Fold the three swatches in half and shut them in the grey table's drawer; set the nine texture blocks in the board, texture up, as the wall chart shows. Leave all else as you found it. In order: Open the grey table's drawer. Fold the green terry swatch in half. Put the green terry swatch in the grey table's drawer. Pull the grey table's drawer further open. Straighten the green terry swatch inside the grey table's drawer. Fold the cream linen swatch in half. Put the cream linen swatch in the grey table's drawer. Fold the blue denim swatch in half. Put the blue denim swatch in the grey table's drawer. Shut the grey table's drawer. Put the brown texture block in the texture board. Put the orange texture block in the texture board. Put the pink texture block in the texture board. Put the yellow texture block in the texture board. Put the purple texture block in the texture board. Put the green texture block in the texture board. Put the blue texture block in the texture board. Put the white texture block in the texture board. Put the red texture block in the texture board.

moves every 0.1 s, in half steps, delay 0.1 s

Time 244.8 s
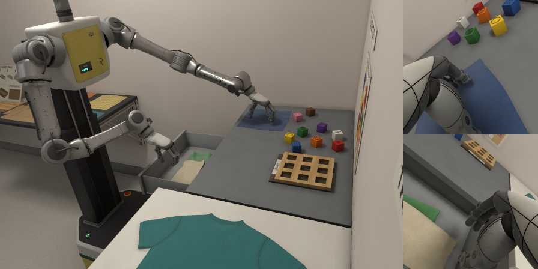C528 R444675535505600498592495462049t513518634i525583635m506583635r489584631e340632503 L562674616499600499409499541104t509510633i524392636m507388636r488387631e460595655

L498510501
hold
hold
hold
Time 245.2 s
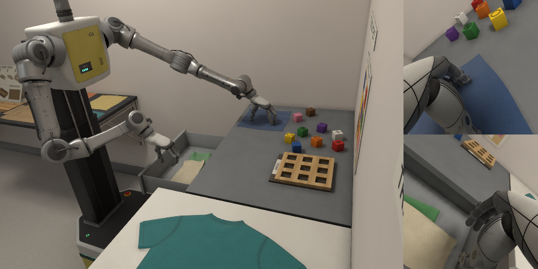C528 R444675535505600498592495462049t513518634i525583635m506583635r489584631e340632503 L563677617499600500409499541104t509510633i524392636m507388636r488387631e462594647

hold
hold
L491498500501498497500
L491500500500498496500
L492502501
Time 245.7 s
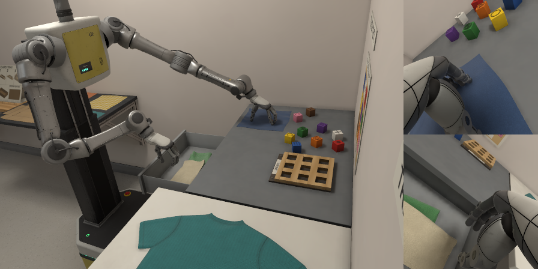C528 R444675535505600498592495462049t513518634i525583635m506583635r489584631e340632503 L563677617500600500409499541104t509510633i524392636m507388636r488387631e461594648

L495500502
L496502500i501494498
L493502499500500500500
L486500489i501493498m499499500
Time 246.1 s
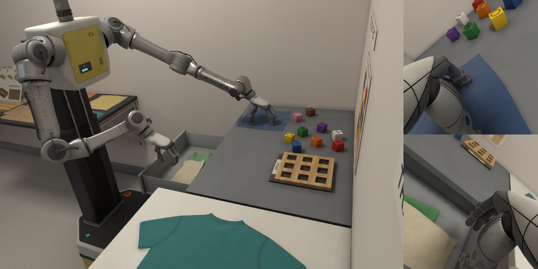C528 R444675535505600498592495462049t513518634i525583635m506583635r489584631e340632503 L563678617501600500409501541104t509510633i524392636m507388635r488387631e461595648

L480500474i500496499m499498500
L471500454i500498499
L461502438
L452502423m502500500
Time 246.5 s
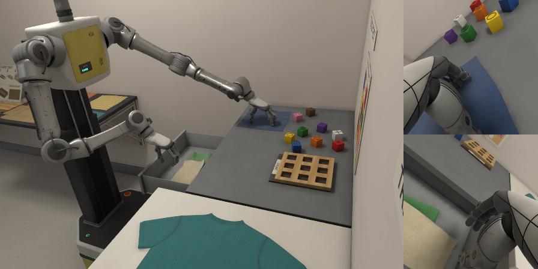C528 R444675535505600498592495462049t513518634i525583635m506583635r489584631e340632503 L561678612502600500409502540104t509510633i525387635m504387635r488387631e459598650

L448502409m503501500
L445502402
L444502400
L442504401m503502500
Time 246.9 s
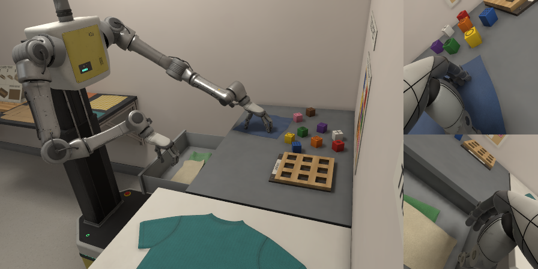C528 R444675535505600498592495462049t513518634i525583635m506583635r489584631e340632503 L552678595502600500409501540104t509511633i525387634m506386635r488387631e454604648

L443504398m503502501
L443502398m503503501
L442504397t500498500
L443504398
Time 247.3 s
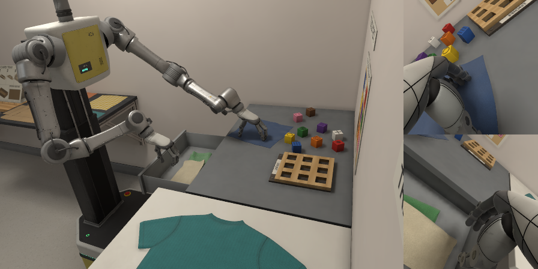C528 R444675535505600498592495462049t513518634i525583635m506583635r489584631e340632503 L540678573502600500408502540104t509511633i525387634m506386635r488387631e449609636

L443504398m502503501
L443504398t500498500
L443504398t500497501
L443504398t500497501m503504502
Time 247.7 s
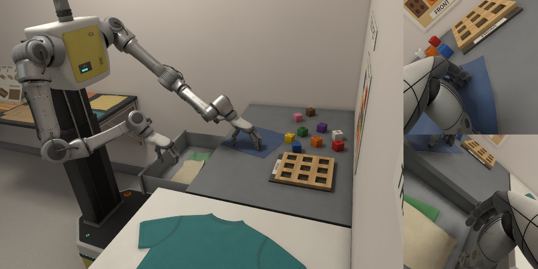C528 R444675535505600498592495462049t513518634i525583635m506583635r489584631e340632503 L532678555502600500408502540104t509510632i525387634m506386635r488387631e446609626

L442504401t501496501
L442504401
L445504406
L447504412
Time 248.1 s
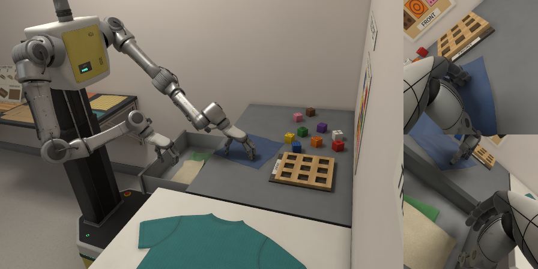C528 R444675535505600498592495462049t513518634i525583635m506583635r489584631e340632503 L522678536502600500408502540104t509508633i525387634m506386636r488387631e440606610

L450504419m504504500
L456502432496500506500
L462494440485490516500
Re502494499 L470492457485490516500e511464480
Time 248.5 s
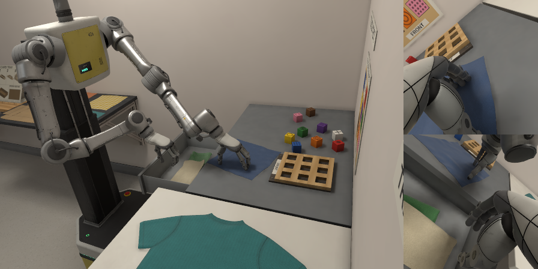C528 R444675535505600498592495462049t513518634i525583635m506583635r489584631e340633503 L513678519501600499408502540104t509507633i525387634m507388635r488387631e433597590

L468498464490498511500t500501500m503503501e524444489
L497512512511510491500t499503500m501500500e526456499
L511526539518508487500m498498500
Lt500502500m497497500
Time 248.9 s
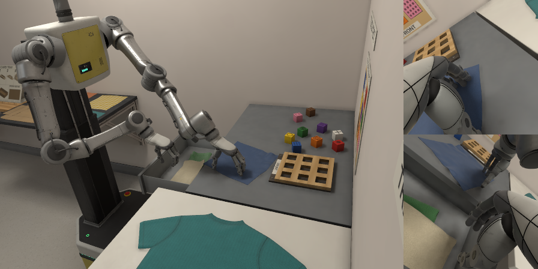C528 R444675534505600498592495462049t513518634i525583635m506583635r489584631e340632503 L507677508496600492408499539103t509508633i525387634m509390636r488387631e433592587

hold
Lm497497500
R503500501 Lm496498500
Lm495497500
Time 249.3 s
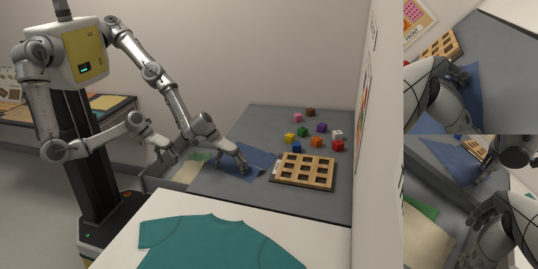C528 R443675535505600498592495462049t513518634i525583635m506583635r489584631e340632503 L510678513502600499409502541104t509511633i525387634m510389635r488387631e436590587

Lm494497500
L496506520503498503500m494497500e514500511
L495502524506498504500m495497501e539488533
L496484521502500504500t500499500m495499501e567478551
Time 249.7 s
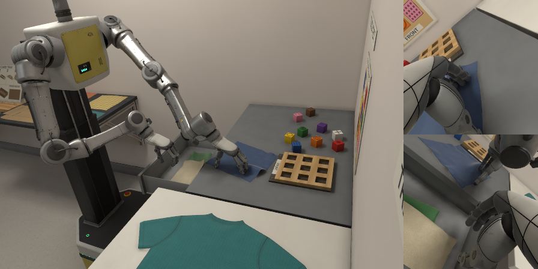C528 R443675534505600498592495462049t513518634i525583635m506583635r489584631e340632503 L510678513502600500409502541104t509510633i525387634m508387634r488387631e437590588

L501470526i500501501e577470564
L500466535t500501500m498502501e571466565
L499474551t500501500m503502500
L497482563
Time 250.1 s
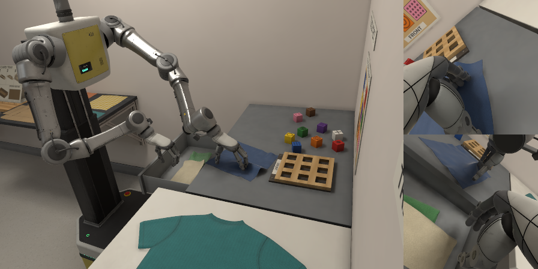C528 R444675535505600498592495462049t513518634i525583635m506583635r489584631e340632503 L511674519501600501409500541104t509510633i525387635m503386636r488387631e455582605

L501488570501502502500
L503492571m501500500
L505492570e534484566
L504492568e529484564
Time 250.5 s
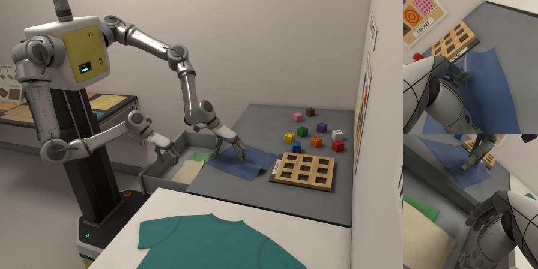C528 R444675535505600498592495462049t513518634i525583635m506583635r489584631e340632503 L511673532500600501409500541104t509510633i525388635m506387635r488387631e462580617

L504492568501502502500e524484559
L504492568e520486559
L504492568e516488561
L504494568500502500500e514488560
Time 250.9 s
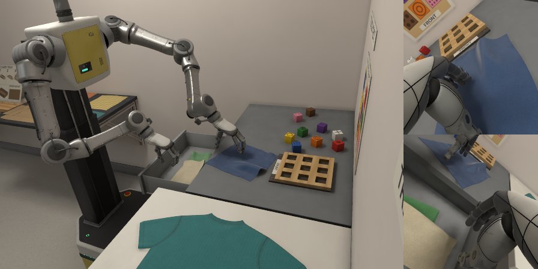C528 R444675535505600498592495462049t513518634i525583635m506583635r489584631e340632503 L513672546500600501409499542104t509510633i525388635m506387636r488387631e468576631

L504494568
L504494568501502502500
L502498567500502500500
L500502564
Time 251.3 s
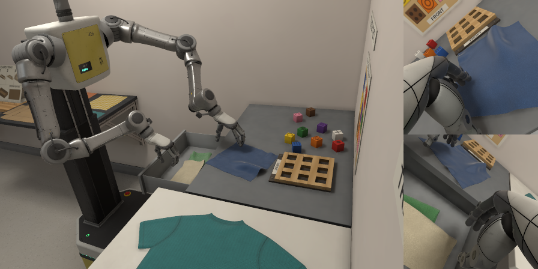C528 R444675535505600498592495462049t513518634i525583635m506583635r489584631e340632503 L514671560500600501410499543104t509510633i525388635m506387636r488387631e471573644

L496514554497500497500
L492522541496500495500e493518534
L492528526e491524515
L494526511498500496500e490526502
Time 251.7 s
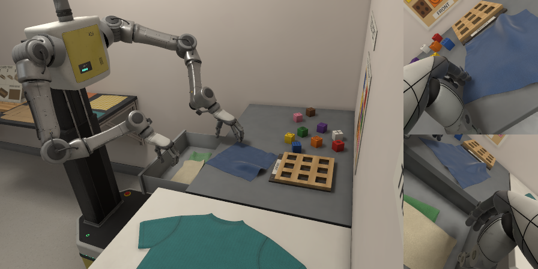C528 R444675535505600498592495462049t513518634i525583635m506583635r489584631e340632503 L513673571502600499410502544104t509510633i525388635m506387636r488387631e470575656

L496524506
L498518501
L497510499
L494504501
